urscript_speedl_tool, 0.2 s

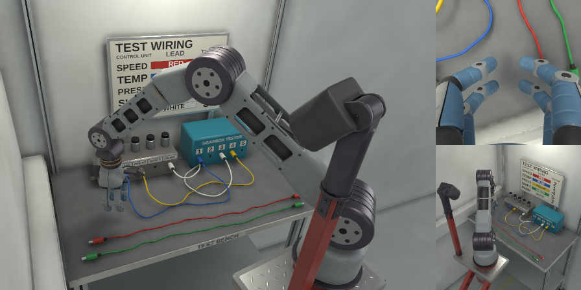R -228 815 850, 5 100 1, -2 1 -100, 27, tips 19 -22 147, 18 22 147, -18 21 147, -18 -22 146. Base. Camera 905, 6 56 83, 99 -10 0

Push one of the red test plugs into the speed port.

speedl(in_tool([-0.037, 0.147, 0.008, 0.06, 0.00, -1.11]), a=5)
rq_move(199)
set_thumb([0.000, 0.000, 0.000])
set_index([0.000, 0.000, 0.000])
set_middle([0.000, 0.000, 0.000])
set_ring([0.000, 0.000, 0.000])
set_base([0.000, 0.000, 0.00])
